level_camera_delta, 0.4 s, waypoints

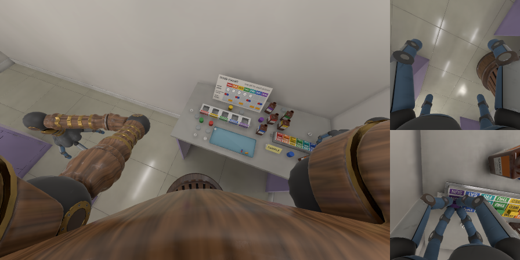R 810 794 272, 0 100 0, -55 0 84, 21, tips 0 -21 178, 17 -1 178, 0 19 178, -15 0 178. L -683 773 288, 0 100 0, 67 0 74, 195, tips 0 110 179, 110 0 179, 0 -110 179, -110 0 179. Camera 844, 0 90 45, 100 0 0

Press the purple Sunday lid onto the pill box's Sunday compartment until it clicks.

R499516500500500500485t499507497i491501496m504492496r507498497 L499500500500500500500
